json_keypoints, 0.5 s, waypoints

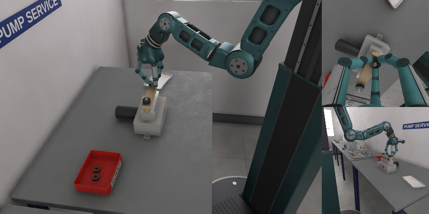R 320 -346 147, 0 0 -100, -79 62 0, 20, tips 0 -16 150, 13 8 151, -20 12 152. Base. Camera 642 435 687, -32 -71 -62, -90 44 -3
{"arm": {"points": [319.6, -346.2, 267.1, 335.4, -358.3, 147.1, 303.9, -333.6, 147.2], "thumb": [0.0, -16.4, 149.7], "index": [13.2, 7.6, 150.5], "middle": [-20.1, 11.6, 152.4]}, "base": [0.0, 0.0, 0.000]}

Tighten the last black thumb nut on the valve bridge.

{"arm": {"points": [321.0, -342.6, 267.1, 337.6, -356.0, 147.1, 305.1, -328.7, 147.1], "thumb": [0.0, -18.4, 150.1], "index": [14.5, 7.8, 150.7], "middle": [-21.2, 11.7, 152.6]}}
